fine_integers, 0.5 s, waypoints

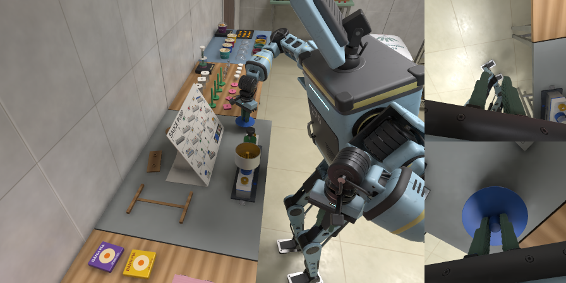R 300 -394 61, 1 -1 -100, 54 -84 1, 17. L 258 398 276, 1 0 -100, 75 -67 0, 22. Base. Camera 582 783 916, -7 -76 -64, -99 11 -3
29995,-39376,6113,30032,8882,55,1673,25811,39810,27596,28642,12821,63,2205,0,0,0

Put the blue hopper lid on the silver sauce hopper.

29972,-38195,25615,30028,8884,29,1061,25794,39821,27586,28642,12822,64,2205,20,3,1
